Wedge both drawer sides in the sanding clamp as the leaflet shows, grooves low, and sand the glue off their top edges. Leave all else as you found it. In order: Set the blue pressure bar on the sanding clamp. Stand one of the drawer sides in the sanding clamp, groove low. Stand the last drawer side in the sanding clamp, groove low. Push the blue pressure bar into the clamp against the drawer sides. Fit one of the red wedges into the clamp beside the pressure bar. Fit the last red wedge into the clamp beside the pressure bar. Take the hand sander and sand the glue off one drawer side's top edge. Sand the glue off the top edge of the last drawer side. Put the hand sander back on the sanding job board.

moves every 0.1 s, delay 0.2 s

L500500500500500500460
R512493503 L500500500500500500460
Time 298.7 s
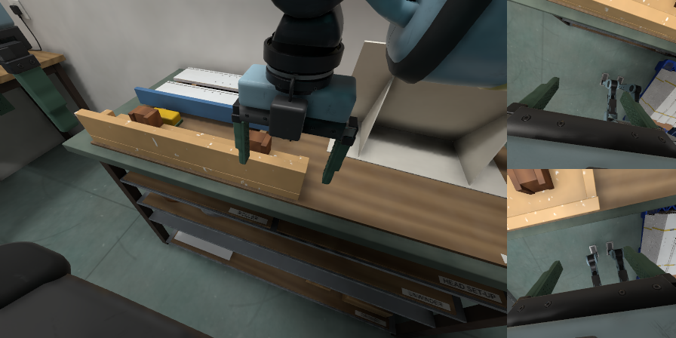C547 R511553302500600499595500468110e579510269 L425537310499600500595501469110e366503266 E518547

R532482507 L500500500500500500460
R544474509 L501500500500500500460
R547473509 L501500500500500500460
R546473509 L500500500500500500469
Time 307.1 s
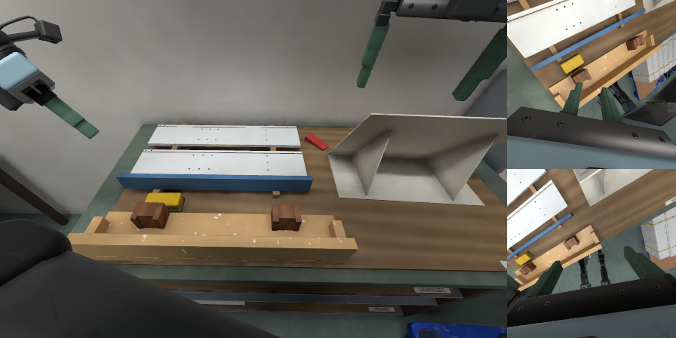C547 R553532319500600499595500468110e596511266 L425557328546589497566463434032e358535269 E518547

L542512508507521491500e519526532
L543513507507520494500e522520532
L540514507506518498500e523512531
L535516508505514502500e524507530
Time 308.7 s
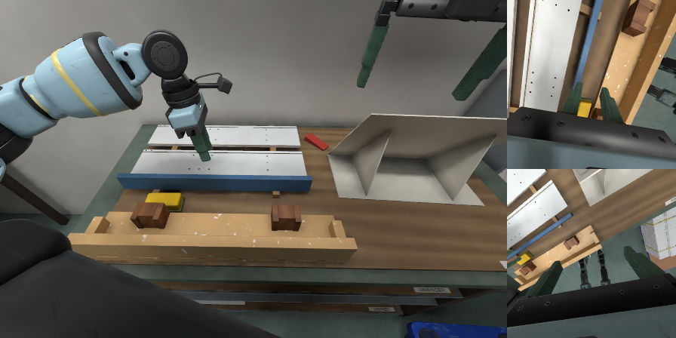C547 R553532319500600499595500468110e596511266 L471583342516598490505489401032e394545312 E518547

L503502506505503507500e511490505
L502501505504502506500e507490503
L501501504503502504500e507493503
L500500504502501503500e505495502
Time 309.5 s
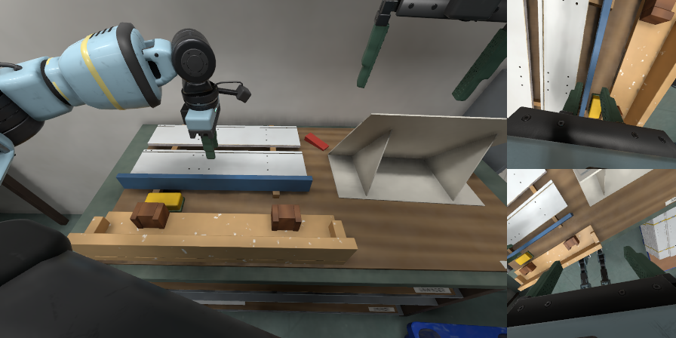C547 R553532319500600499595500468110e596511266 L473584346500600500498500400032e402537316 E518547

R531524491e531496476 L501531500
R538528489e534495470 L501535499
R537526488e530495470 L501529499
R536526488e527503475 L500518500
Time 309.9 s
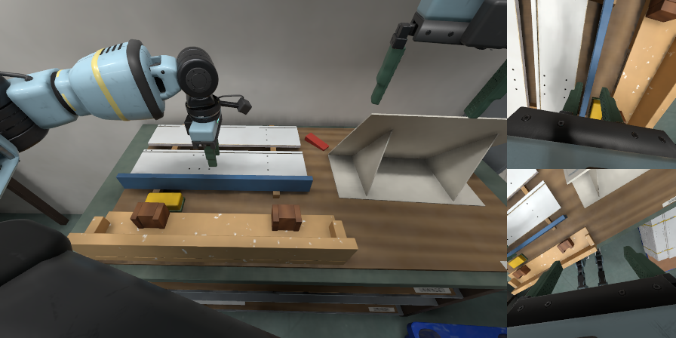C547 R562539316500600499595500468110e603510261 L473593346500600500498500400032e402540316 E518547

R534526489e526512478
R533525490
R529521491
R516512495
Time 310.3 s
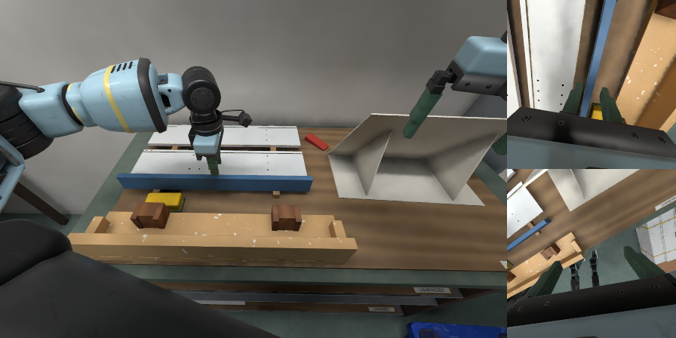C547 R577551311500600499595500468110e616512249 L473599346500600500498500400032e402543316 E518547

R505503499 L499500500
R500500500
hold
L500501500
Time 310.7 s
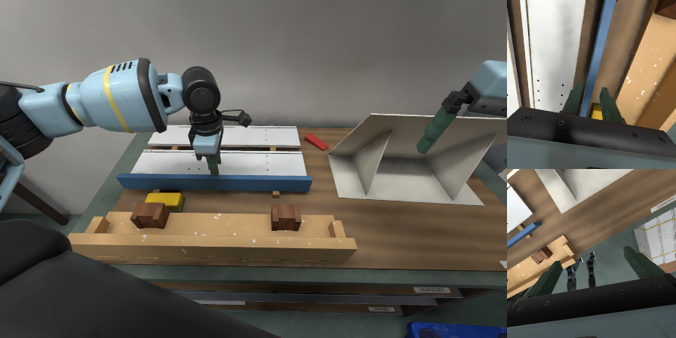C547 R583555309500600499595500468110e621516245 L473599346500600500498500400032e402543316 E518547

R500500500 L500510499
L499518498
L499520499
L500517500
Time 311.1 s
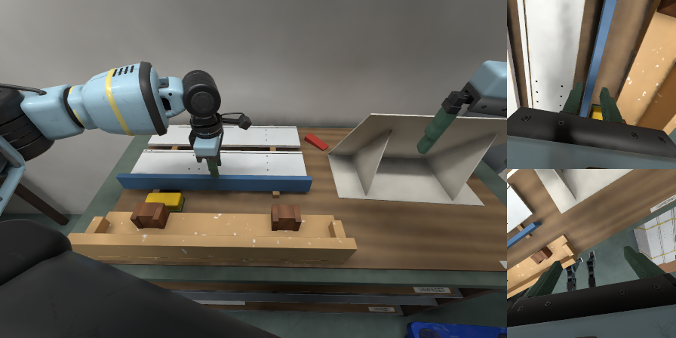C547 R583555309500600499595500468110e621516245 L473602346500600500498500400032e402544316 E518547

L500516499
L500513499
L500507500
hold
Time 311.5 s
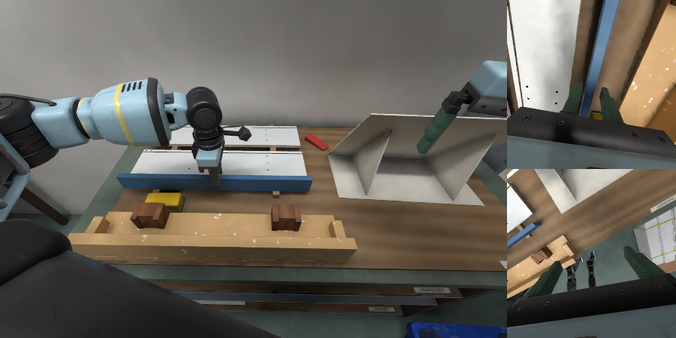C547 R583555309500600499595500468110e621516245 L473610345500600500498500400032e402548315 E518547

hold
L500500500
L500500500500500500468
hold
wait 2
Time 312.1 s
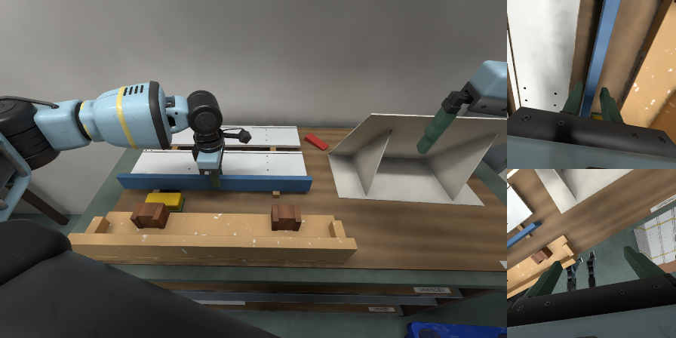C547 R583555309500600499595500468110e621516245 L473611345500600500498500400026e402549315 E518547

L500500502
L500499511
L501498522
L501497526
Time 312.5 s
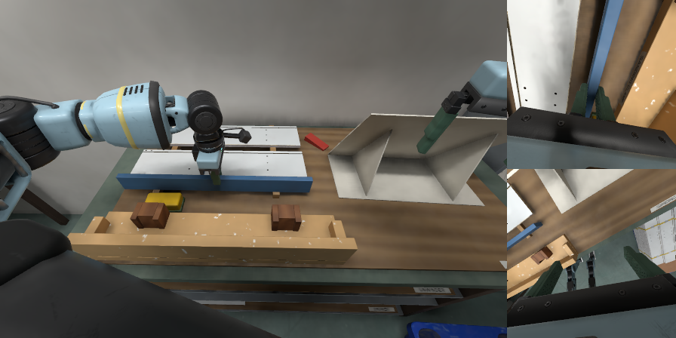C547 R583555309500600499595500468110e621516245 L473611346500600500498500400016e402549315 E518547

L501497525501499500500e511495505
L500498523
L500498523
L501496522
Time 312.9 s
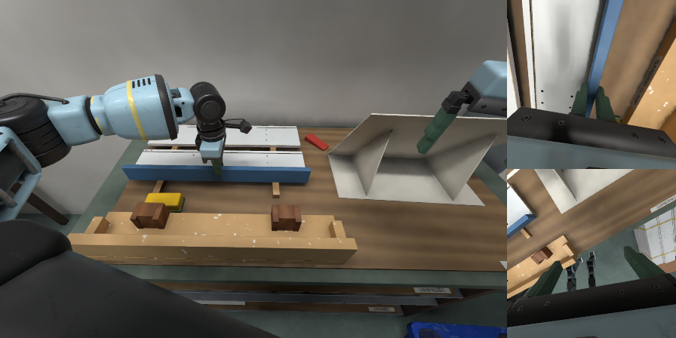C547 R583555309500600499595500468110e621516245 L473610355500600500499500400016e406548317 E518547

L500493519
L500480508
L500468495
L502467477
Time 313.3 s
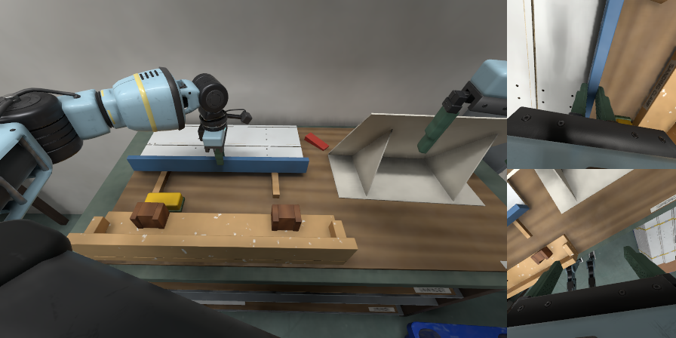C547 R583555309500600499595500468110e621516245 L473609364500600499499499400016e411548319 E518547

L504473462e485487495
L504477452500501500500e484488494
L503479445e483490493
L503482441e486492494
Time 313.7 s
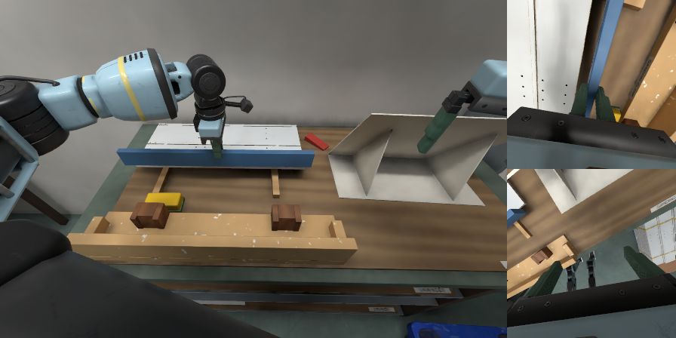C547 R583555309500600499595500468110e621516245 L474596356500600501499501400016e407542317 E518547

L503484440e489493495
L506490443498501500500e496494498
L509495450
L507499469498500500500
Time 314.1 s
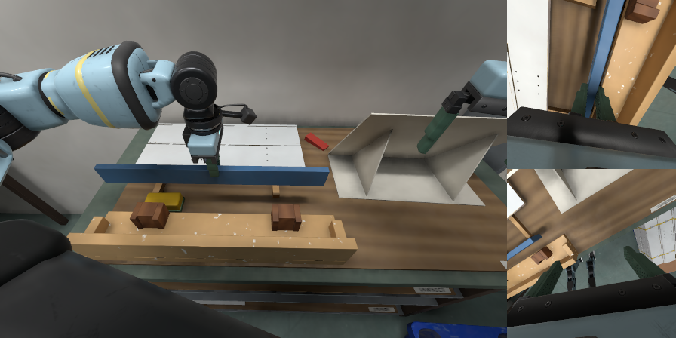C547 R583555309500600499595500468110e621516245 L476588331500600502499502400016e400539315 E518547

hold
hold
hold
L501507498
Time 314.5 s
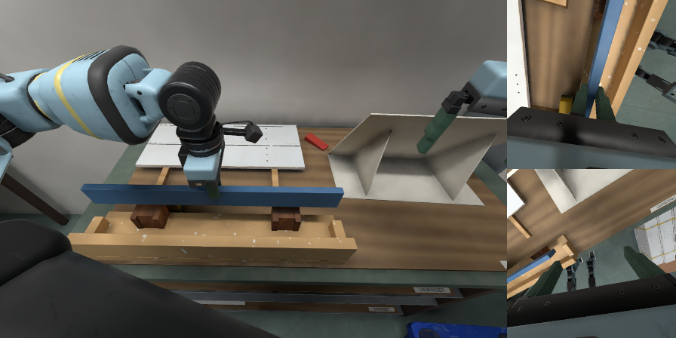C547 R583555309500600499595500468110e621516245 L478587317501600500499500400016e401538315 E518547

L503514498502500500500
L502514498
L501510499501500501500
L500508499
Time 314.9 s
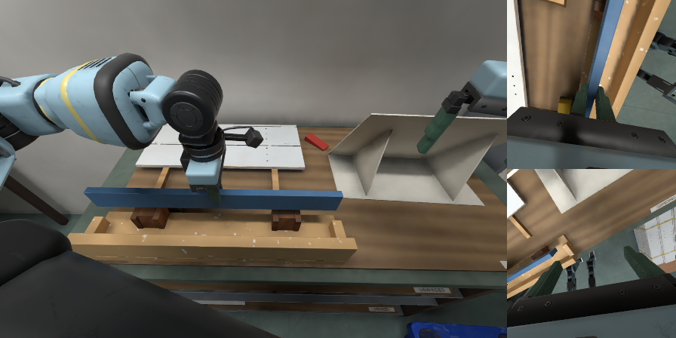C547 R583555309500600499595500468110e621516245 L479591317501600501499501400016e402539315 E518547

L501505500
L500502500
L500500500
hold
